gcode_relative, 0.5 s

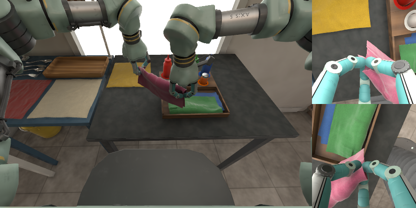R 440 -105 162, 7 -17 -98, -98 18 -10, 3, tips 0 -13 144, 5 1 144, -9 4 144. L 585 74 165, 18 -5 -98, 37 -92 11, 2, tips 0 11 144, 6 -1 144, -9 -3 144. Base. Head 0 50. Camera 104 0 511, 64 0 -77, 0 -100 0

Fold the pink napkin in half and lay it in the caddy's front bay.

T1 G91 G1 X27.8 Y-57.8 Z0.0 A-1.9 B-2.3 C10.3 S0.0
T2 G91 G1 X-7.3 Y-35.3 Z0.4 A-2.0 B-2.5 C10.2 S0.0
